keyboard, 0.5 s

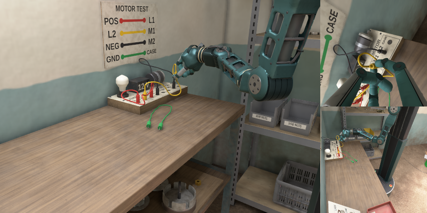R 72 247 1089, -52 65 56, 46 76 -46, 21, tips 0 30 106, 11 6 150, -12 7 150. Base. Camera 359, 0 34 94, 100 -1 0

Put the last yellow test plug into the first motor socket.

> a25 f26 w12 x15
